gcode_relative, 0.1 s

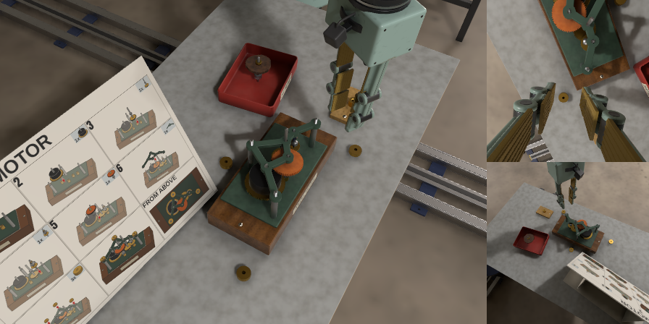R 699 427 159, 1 -1 -100, -52 -85 1, 42. Camera 1309 573 834, -50 -30 -81, -51 86 0

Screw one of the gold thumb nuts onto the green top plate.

G91 G1 X-9.9 Y6.9 Z-16.9 A-0.1 B0.1 C-3.3 S42.0
